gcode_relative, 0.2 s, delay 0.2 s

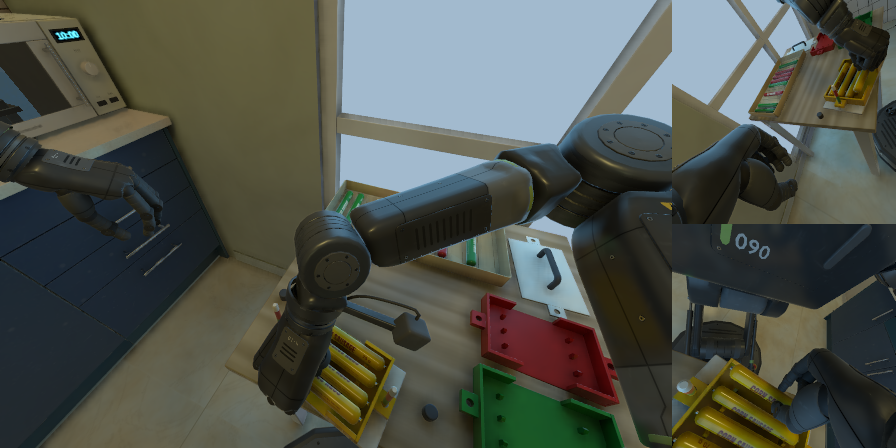R 252 24 871, 14 -10 -99, -78 60 -17, 5, tips 15 33 124, 16 61 125, 7 45 63, -10 43 56, -22 41 51. L 447 301 992, 0 0 -100, -37 93 0, 17, tips 15 -30 124, 21 -63 125, 5 -63 125, -12 -63 122, -27 -65 109. Base. Head -3 35. Camera 160 -3 1272, 71 -5 -70, -6 -100 1

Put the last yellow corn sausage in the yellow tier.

T1 G91 G1 X-0.9 Y0.2 Z-8.9 A0.4 B-0.5 C0.0 S0.0
T2 G91 G1 X0.0 Y0.0 Z0.0 A0.0 B0.0 C0.0 S17.8
